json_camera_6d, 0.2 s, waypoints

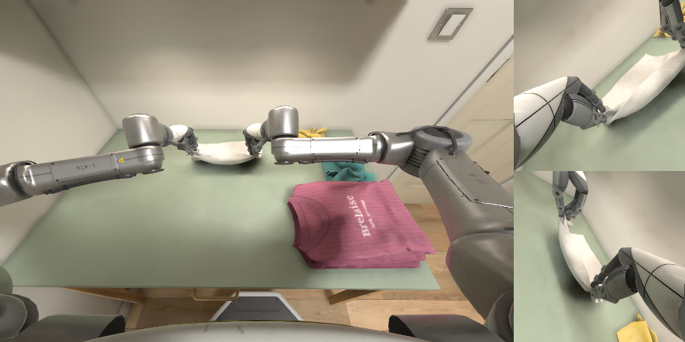R -10 -73 673, 1 55 84, -62 -66 43, 0, tips 17 44 135, 25 57 136, 4 54 135, -11 51 131. L -248 -74 675, 0 54 84, -18 83 -54, 0, tips 18 -49 134, 24 -67 134, 7 -62 137, -11 -60 131. Base. Head 0 49. Camera 1327, 0 -66 -75
{"right": {"position": [-0.010, -0.073, 0.673], "rotation": [-0.788, 0.518, -0.333, -0.615, -0.658, 0.433], "gripper": 0.000, "thumb": [0.017, 0.044, 0.135], "index": [0.025, 0.057, 0.136], "middle": [0.004, 0.054, 0.135], "ring": [-0.011, 0.051, 0.131]}, "left": {"position": [-0.248, -0.074, 0.675], "rotation": [0.984, 0.146, -0.098, -0.176, 0.826, -0.536], "gripper": 0.000, "thumb": [0.018, -0.049, 0.134], "index": [0.024, -0.067, 0.134], "middle": [0.007, -0.062, 0.137], "ring": [-0.011, -0.060, 0.131]}, "base": [0.000, 0.000, 0.000], "head": [0.000, 0.851]}

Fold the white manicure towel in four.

{"right": {"position": [-0.010, -0.057, 0.674], "rotation": [-0.788, 0.501, -0.357, -0.615, -0.636, 0.466], "gripper": 0.000, "thumb": [0.022, 0.080, 0.116], "index": [0.020, 0.035, 0.126], "middle": [0.005, 0.043, 0.129], "ring": [-0.011, 0.052, 0.131]}, "left": {"position": [-0.249, -0.057, 0.675], "rotation": [0.984, 0.146, -0.100, -0.177, 0.795, -0.580], "gripper": 0.000, "thumb": [0.022, -0.082, 0.116], "index": [0.023, -0.052, 0.129], "middle": [0.006, -0.047, 0.130], "ring": [-0.011, -0.060, 0.131]}, "base": [0.000, 0.000, 0.000], "head": [-0.003, 0.851]}
